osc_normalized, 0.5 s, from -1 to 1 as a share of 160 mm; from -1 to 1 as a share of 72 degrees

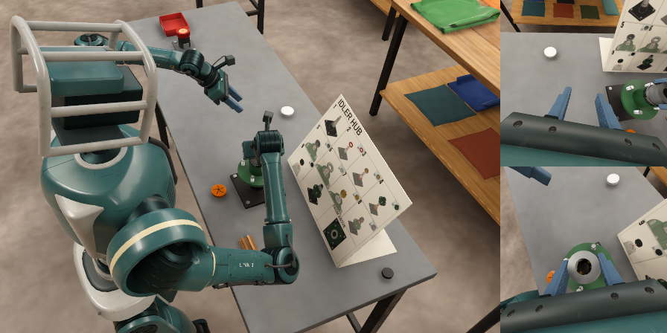R 453 93 160, 21 53 -82, 93 -36 0, 50. L 488 287 192, 57 -28 -77, -44 -90 0, 44. Base. Camera -2 -623 1108, 33 55 -77, 87 -49 1

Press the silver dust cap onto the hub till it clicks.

[0.000, 0.003, -0.139, 0.000, 0.000, 0.000, 0.27, 0.000, 0.000, 0.000, 0.000, 0.000, 0.000, 0.19, 0.000, 0.000, 0.000]
